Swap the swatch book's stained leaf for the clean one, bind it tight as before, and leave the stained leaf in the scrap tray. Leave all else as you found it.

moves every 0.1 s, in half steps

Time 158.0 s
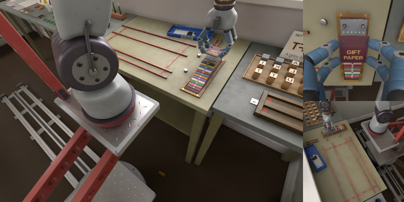C552 R554585375502600498582498443051t519467647i518534647m482532647r482466647e501450345

R505504507
hold
hold
hold
R502500504
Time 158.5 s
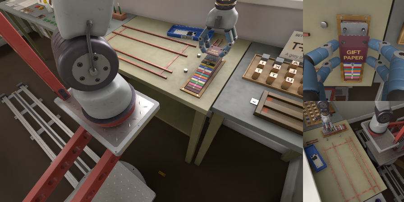C552 R555585375501600498583498444051t519467647i518534647m482532647r482466647e503451346

R507502508
R509502512
R511504513
R508506509
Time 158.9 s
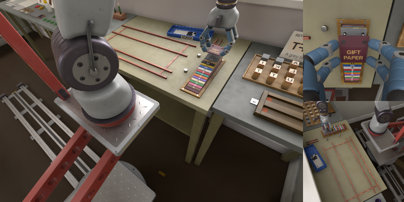C552 R556585377501600498583498444051t519467647i518534647m482532647r482466647e504452347

R505510507
R501510503
R502510501
R500508500
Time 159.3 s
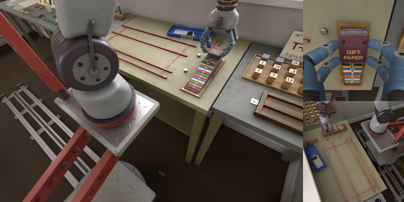C552 R557587378501600498583498444051t519467647i518534647m482532647r482466647e506453348

R500508500
R500508500
R500506500
R500504500
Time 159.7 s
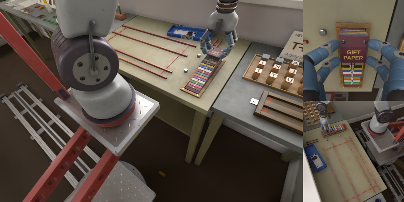C552 R558589379501600498583498444051t519467647i518534647m482532647r482466647e506453349

hold
hold
hold
R500502500
R500504500497500501500
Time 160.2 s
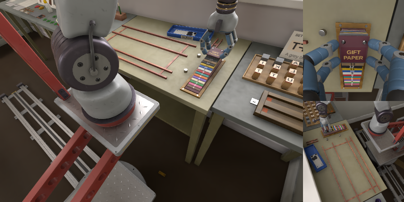C552 R557589378501600498583498444051t519467647i518534647m482532647r482466647e507454349

R500508500
R500510500
R500510500
R500508500
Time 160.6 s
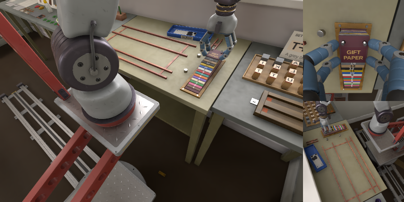C552 R557591378501600497583498444051t519467647i518534647m482532647r482466647e508455350

hold
hold
hold
Ri500498500m500499500r500502500
Ri500500501m500501500r500500501
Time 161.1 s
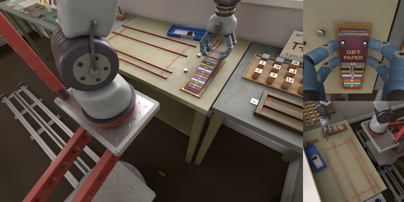C552 R557592378501600497583498444051t519467647i518534647m482532647r482465647e508455350

Rt500499500i500501500r500499500
Rm500501500
Rt500498500i500501499m500501500r500499499
Rt500498500i500502500m500502500r500498500
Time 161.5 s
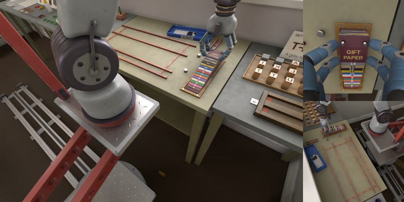C552 R557592378501600497583498444053t519466647i518535647m482533647r482464647e508455350

Rt500494500i500505500m500506500r500495500
Ri500505500m500506500
Ri500503500m500505500r500497500
Rr500499500
hold
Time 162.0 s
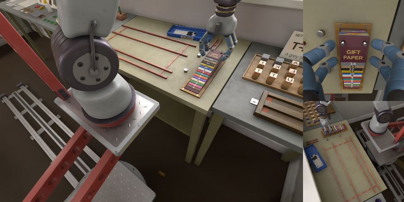C552 R557592378501600497583498444064t519460647i518540647m482540647r482460647e508455350

hold
R500492500
R500482500
R498468499
R499458497
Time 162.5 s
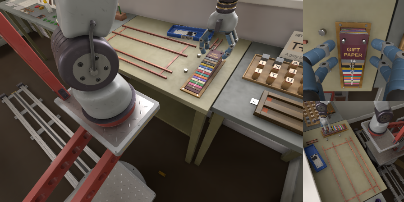C552 R557588378501600497583498444064t519460647i518540647m482540647r482460647e506453349

R499446493
R498438487
R492430473500504500500
R491426456500508500500
